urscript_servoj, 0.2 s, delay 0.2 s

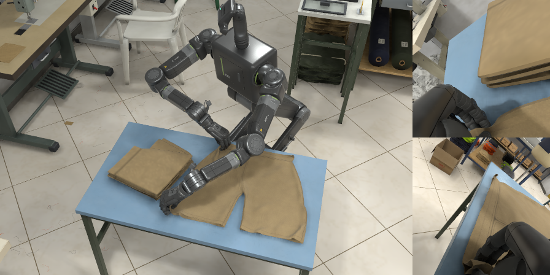R joints 80 11 -91 105 89 -53 -32, 298 134 15, -3 7 -100, -48 88 7, 0, tips 16 43 122, 21 58 124, 4 59 124, -13 56 122, -28 58 110. L joints 74 25 -38 41 71 -68 -47, 707 268 15, 0 0 -100, -71 71 0, 0, tips 16 -43 121, 21 -58 125, 4 -58 124, -12 -56 122, -28 -58 109. Torso joints 172. Base. Camera 1362 1259 1565, -47 -54 -70, -75 66 -1
servoj([1.3973, 0.1964, -1.5903, 1.8300, 1.5607, -0.9307, -0.5501]) # right
rq_move(255) # right
set_thumb([0.016, 0.043, 0.122]) # right
set_index([0.021, 0.058, 0.124]) # right
set_middle([0.004, 0.059, 0.124]) # right
set_ring([-0.013, 0.056, 0.122]) # right
set_little([-0.028, 0.058, 0.110]) # right
servoj([1.2900, 0.4402, -0.6685, 0.7121, 1.2417, -1.1790, -0.8184]) # left
rq_move(255) # left
set_thumb([0.016, -0.043, 0.121]) # left
set_index([0.021, -0.058, 0.125]) # left
set_middle([0.004, -0.058, 0.124]) # left
set_ring([-0.012, -0.056, 0.122]) # left
set_little([-0.028, -0.058, 0.109]) # left
set_torso([0.172])
set_base([0.000, 0.000, 0.0000])

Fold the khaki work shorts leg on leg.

servoj([1.3966, 0.1930, -1.5921, 1.8285, 1.5577, -0.9306, -0.5474]) # right
set_thumb([0.019, 0.070, 0.107]) # right
set_index([0.020, 0.040, 0.117]) # right
set_middle([0.004, 0.051, 0.120]) # right
set_ring([-0.013, 0.055, 0.122]) # right
set_little([-0.028, 0.057, 0.110]) # right
servoj([1.2862, 0.4440, -0.6676, 0.7183, 1.2419, -1.1802, -0.8169]) # left
set_thumb([0.019, -0.067, 0.109]) # left
set_index([0.019, -0.040, 0.118]) # left
set_middle([0.005, -0.049, 0.121]) # left
set_ring([-0.012, -0.053, 0.122]) # left
set_little([-0.027, -0.055, 0.109]) # left
set_base([0.000, 0.000, -0.0004])
